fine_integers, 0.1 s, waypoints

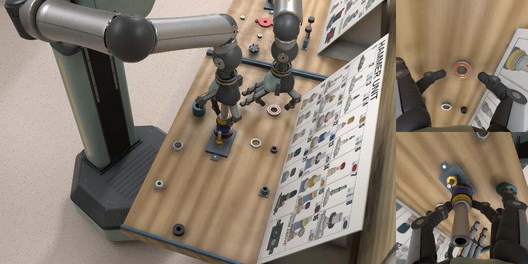R 466 47 901, 2 -1 -100, -99 16 -2, 33, tips 0 -27 144, 23 78 145, 0 24 145, -23 78 145. L 520 240 830, 1 0 -100, 87 50 1, 60, tips 0 40 137, 23 -103 129, 0 -38 138, -23 -101 130. Camera 1014 -663 1945, -42 46 -78, 74 67 0
46637,4734,90059,-20291,23928,-298,3349,0,-2679,14373,2303,7809,14526,0,2440,14511,-2303,7835,14514,51987,23952,82993,15715,27111,22,5988,0,3965,13657,2303,-10257,12926,0,-3793,13829,-2303,-10136,13036

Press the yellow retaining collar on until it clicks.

46611,4751,90259,-20220,23915,-244,1923,0,684,12871,2303,7846,14466,0,-2334,11761,-2303,7969,14389,51989,23967,83032,15635,27212,-7,5938,0,3979,13754,2303,-10225,12983,0,-3784,13838,-2303,-10190,12985
